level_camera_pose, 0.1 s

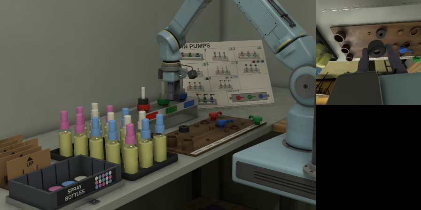R 41 375 1764, 0 100 0, 48 0 88, 36. Base. Camera 1298, 0 22 97, 100 2 0
R510594691500600500548500588036 B500500500

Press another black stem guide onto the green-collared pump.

R507586701500600501548500588026
